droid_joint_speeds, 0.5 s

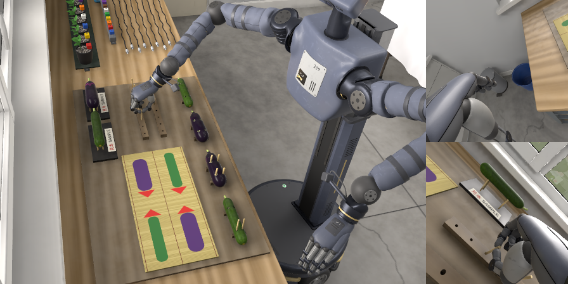R joints 57 68 -81 95 38 -35 52, 586 -387 816, 14 -2 -99, 99 1 14, 0, tips 17 36 106, 19 54 108, 6 43 73, -10 40 66, -22 39 59. L joints 7 121 -35 116 79 -22 47, 430 510 973, 0 0 -100, -97 -22 0, 96, tips 15 12 123, 21 -106 124, 4 -106 125, -13 -107 122, -28 -104 102. Torso joints 679. Base. Camera 1068 981 2042, -37 -62 -69, -88 46 6

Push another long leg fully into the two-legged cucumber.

[0.00, 0.00, 0.00, 0.01, 0.01, 0.00, 0.00, 1.00, 0.000, 0.003, -0.001, 0.000, -0.004, 0.001, 0.000, 0.000, -0.004, 0.000, 0.000, -0.004, 0.000, 0.000, -0.005, 0.00, 0.00, 0.00, 0.00, 0.00, 0.00, 0.00, 0.00, 0.000, 0.000, 0.000, 0.000, 0.000, 0.000, 0.000, 0.000, 0.000, 0.000, 0.000, 0.000, 0.000, 0.000, 0.000, 0.000, 0.000, 0.000, 0.000]
